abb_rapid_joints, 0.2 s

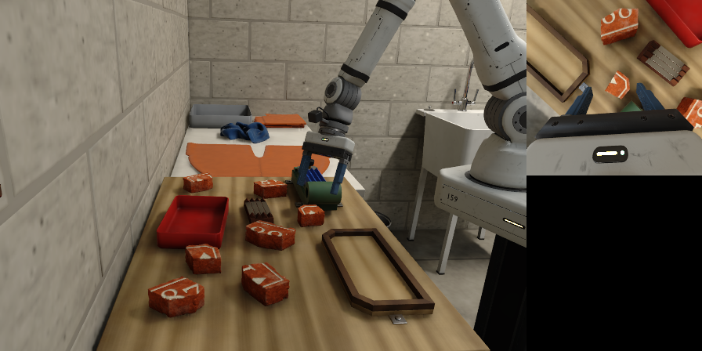R joints 34 26 129 60 24 -115, 471 -184 98, 36 18 -91, 44 -90 -1, 81. Torso joints 557. Base. Camera 1018 586 436, -44 -84 -32, -89 45 3
MoveAbsJ [34.2,25.8,129.1,59.7,24.4,-115.0], vmax, fine, tool0;
g_MoveTo 81.0;
Set_torso [557.1];
Set_base [0.0,0.0,0.0];

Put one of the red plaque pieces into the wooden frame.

MoveAbsJ [34.1,29.7,128.3,66.7,22.7,-122.4], vmax, fine, tool0;
